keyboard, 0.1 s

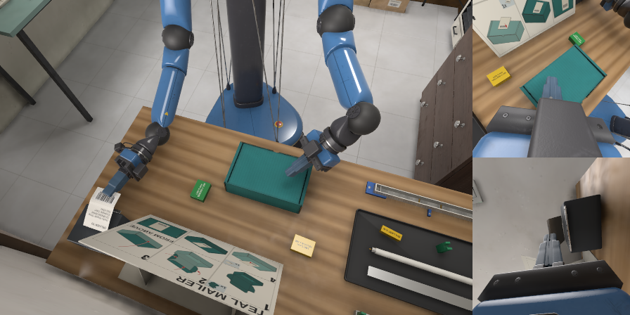R -396 769 322, -50 -1 -87, 0 100 -2, 0. L 111 733 355, -67 71 -24, -35 0 94, 0. Base. Camera 1680, -5 88 48, 100 5 0

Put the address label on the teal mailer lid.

R> d18 r9 w8 k2 e1 x1
